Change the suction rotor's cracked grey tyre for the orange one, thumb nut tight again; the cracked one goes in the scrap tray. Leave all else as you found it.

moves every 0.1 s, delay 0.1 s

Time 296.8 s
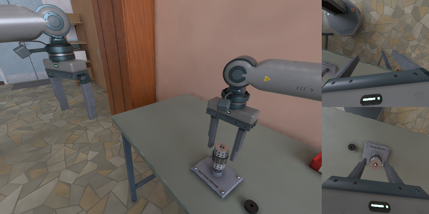C526 R550589344500600500435500576068e614525288 L430562360500600500410500545128e368504303

hold
R500499499500500500460
R500499499500500500460
R500499499500500500460
R501499498500500500490
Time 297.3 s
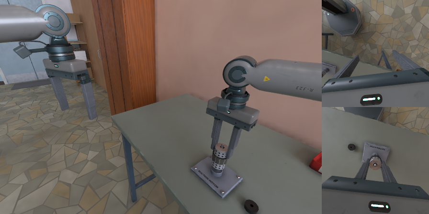C526 R550589344500600500435500576042e614525288 L430562360500600500410500545128e368504303

R501494498500500500490
R501485498500500500490
R501469498
R501451498e491474494
R505445500
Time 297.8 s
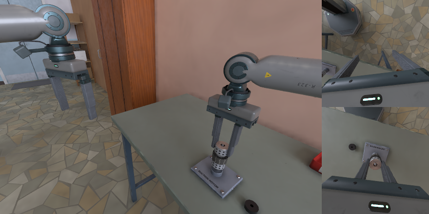C526 R550584344500600500435500576042e613521287 L430562360500600500410500545128e368504303

R511448503501500500500
R522469508
R536495514
R544520519
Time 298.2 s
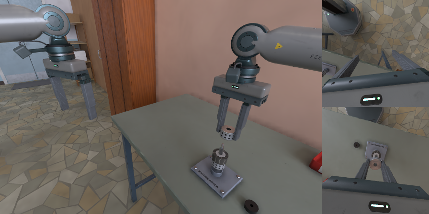C526 R554570346500600500435500576042e613516284 L430562360500600500410500545128e368504303

R548539520
R545550519
R541556516
R536560514e516535501
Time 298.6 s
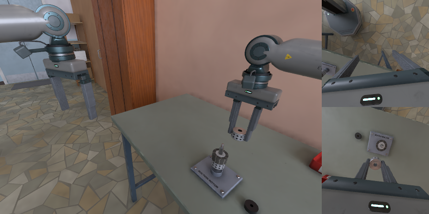C526 R568582352500600500435500576042e619526284 L430561360500600500410500545128e368504303

R531564512
R524564509
R516562505
R509552502
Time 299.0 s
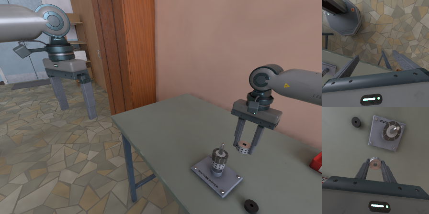C526 R577599356500600500435500576042e623534284 L430561360500600500410500545128e368504303

R504539500
R501524499
R500513499
hold
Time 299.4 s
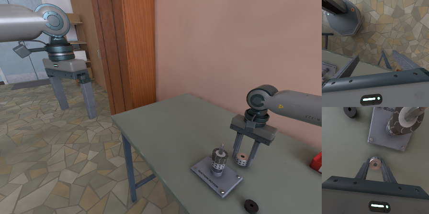C526 R579614357500600500435500576042e625543285 L430561360500600500410500545128e368504303

hold
hold
hold
R500498498500500500532
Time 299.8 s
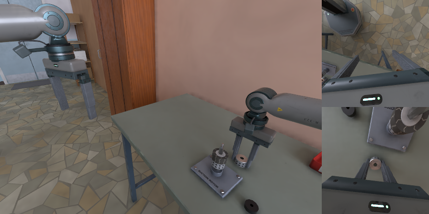C526 R579615357500600500435500576042e625543285 L430561360500600500410500545128e368504303

R501496498
R501488498
R500478499
R499462498
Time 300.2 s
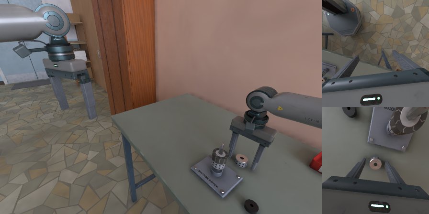C526 R579612357500600500435500576074e624542285 L430561360500600500410500545128e368504303

R496447497
R491438494e490465498
R485435492
R476436488
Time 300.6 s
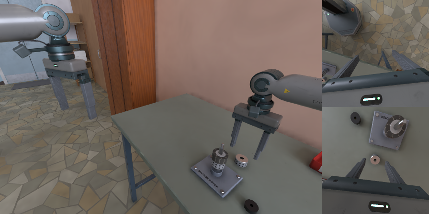C526 R576595356500600501435500576074e622532284 L430561360500600500410500545128e368504303

R469440484
R461447481
R455456478
R450472475
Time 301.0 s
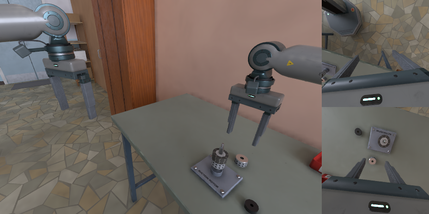C526 R565578351500600501435500576074e617522284 L430561360500600500410500545128e368504303

R450490476
R459516480e488500509
R472536486
R485549491
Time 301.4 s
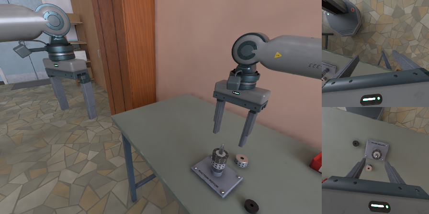C526 R552579345501600501435500576074e613520286 L430561360500600500410500545128e368504303

R494550495
R498541497
R500529498
R499516498
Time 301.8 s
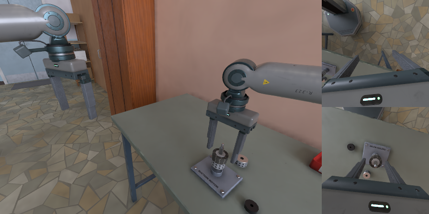C526 R550593344500600500435500576074e614527288 L430561360500600500410500545128e368504303

R500508498
hold
hold
hold
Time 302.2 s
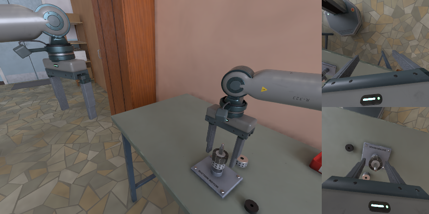C526 R550596344500600500435500576074e615528288 L430561360500600500410500545128e368504303

hold
R500499499500500500460
R500499499500500500460
R500499499500500500460
R501499498500500500490
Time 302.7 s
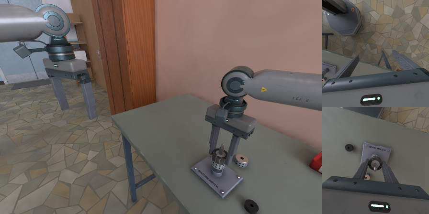C526 R550596344500600500435500576048e615528288 L430561360500600500410500545128e368504303

R501494498500500500490
R501484498500500500490
R501467498
R501447498e492472494
R501436498e490467492
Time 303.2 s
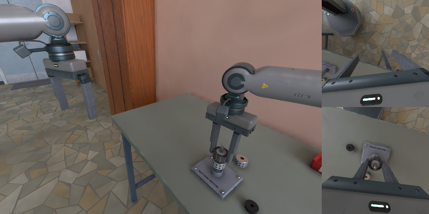C526 R550590344500600500435500576048e614524287 L430561360500600500410500545128e368504302

R502434498e489466491
R514449498
R534472497
R555494497
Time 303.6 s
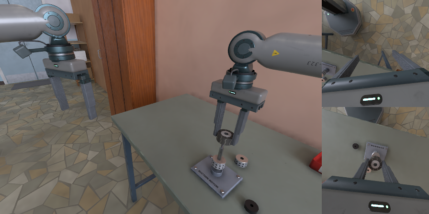C526 R552572344500600500435500576048e613516284 L430561360500600500410500545128e368504303

R570508496
R578516495
R581520494e543520470
R581521494e540520469
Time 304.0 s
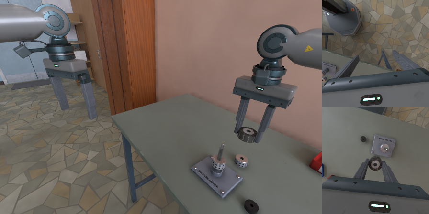C526 R573574343500600500435500576048e626521275 L430561360500600500410500545128e368504303

R582522494e537521469
R582523494e534522470
R582523495
R582524495
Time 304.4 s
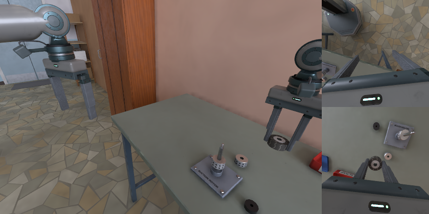C526 R598581342500600500435500576048e638528265 L430561360500600500410500545128e368504303

R581524495
R581524494
R581524494
R581524495
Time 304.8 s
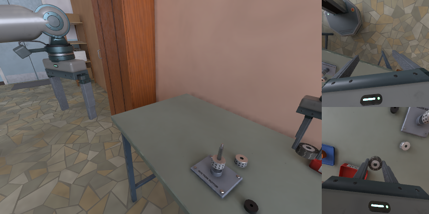C526 R623589341500600500435500576048e645535258 L430561360500600500410500545128e368505303

R581524495e510515489
R576523495
R568520495
R555516495
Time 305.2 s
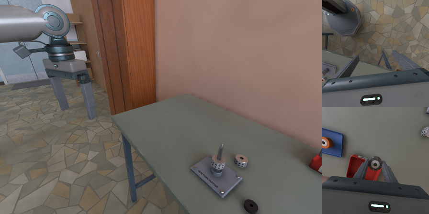C526 R648597340499600500435500576048e648540255 L430561360500600500410500545128e367505303

R540511497
R525507498
hold
hold
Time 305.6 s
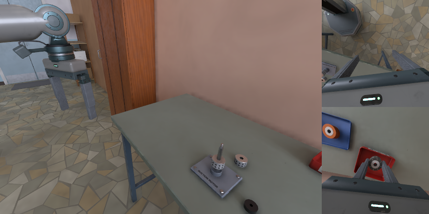C526 R661601339500600500435500576048e648542255 L430561360500600500410500545128e367505303

R502499499
hold
hold
hold
hold
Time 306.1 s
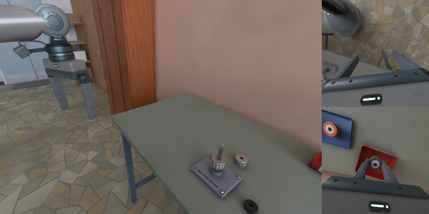C526 R662601339500600500435500576048e648542255 L430561360500600500410500545128e367505303

hold
R499499499
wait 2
R499507499
R499515499
R500527499
R500534499
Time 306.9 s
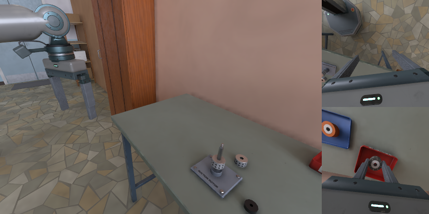C526 R661605339500600500435500576048e649544255 L430561360500600500410500545128e368505303

R500532499
R500524499
R500514499
hold
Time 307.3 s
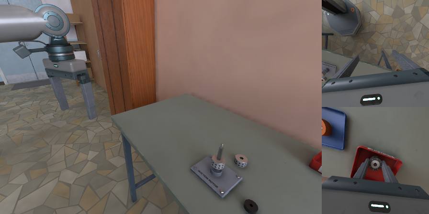C526 R661614339500600500435500576048e649548255 L430561360500600500410500545128e367505303

hold
hold
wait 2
R500499499500500500526
R500496499
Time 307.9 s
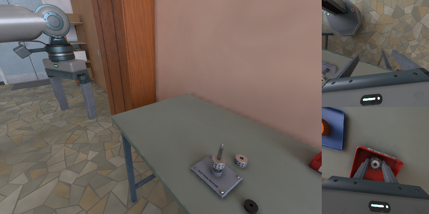C526 R662614339500600500435500576051e650549255 L430561360500600500410500545128e368505303

R500488499
R500479499
R500468498
R500461494
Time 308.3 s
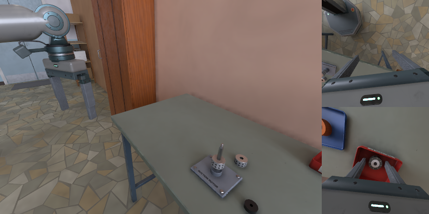C526 R662611339500600500435500576074e649546255 L430561360500600500410500545128e367505303

R503464480
R507471463
R511484447
R514493438e522497442
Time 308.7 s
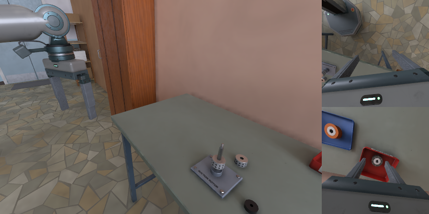C526 R663600333501600500435500576074e653542246 L430561360500600500410500545128e368505303

R515501433
R514505432
R514508432
R513511433
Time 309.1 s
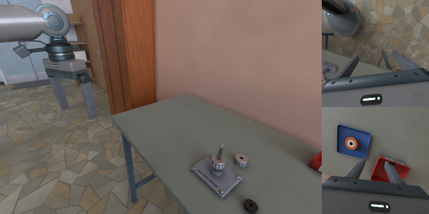C526 R667600315501600501435500576074e658542231 L430561360500600500410500545128e367504303

R512511438
R511510445
R508508458
R506506471
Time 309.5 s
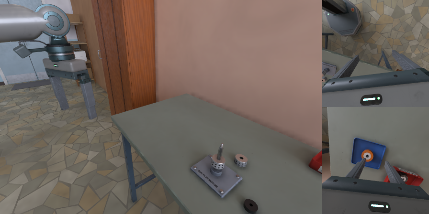C526 R671604294500600501435500576074e662547208 L430561361500600500410500545128e368504303

R503503483
hold
hold
hold
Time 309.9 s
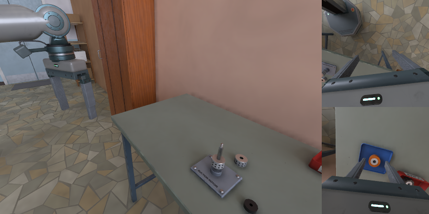C526 R673605289500600500435500576074e662548204 L430561361500600500410500545128e368504303

hold
R501508499
R502517500
R503522500
R503521501
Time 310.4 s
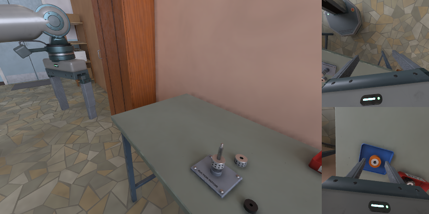C526 R673608289500600500435500576074e662550205 L430561361500600500410500545128e368504303

R502514500
hold
hold
hold
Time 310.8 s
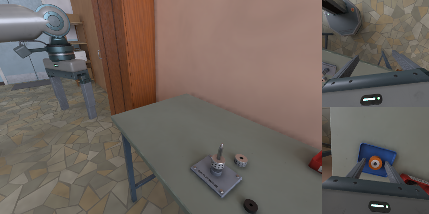C526 R674613289500600500435500576074e662551205 L430561361500600500410500545128e368504303

hold
R500499499500500500460
R500499499500500500460
R500499499500500500460
R500499499500500500460
